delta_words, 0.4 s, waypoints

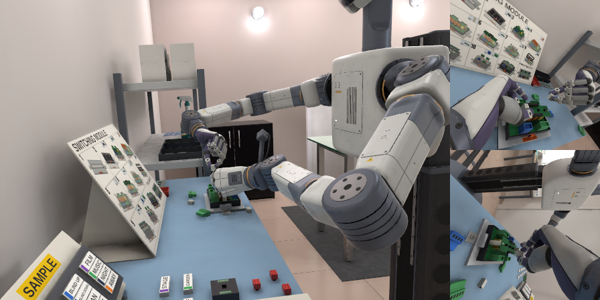R -50 235 1060, -11 66 -74, 96 -13 -26, 2, tips 16 34 124, 16 58 125, 7 45 63, -10 43 56, -22 42 51. L -20 260 960, -17 36 92, 98 3 17, 11, tips 15 -28 125, 15 -65 125, 6 -43 74, -10 -40 66, -21 -39 60. Base. Camera 351, -1 18 98, 100 6 0

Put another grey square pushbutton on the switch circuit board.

R right 17 down 16 near 1 tipnear 1 ccw 20 tipleft 8 close 2t501510497i502489496m500500500r500499501l500500500 L right 0 close 1t500500500i500500500m500500500r500500500l500500500
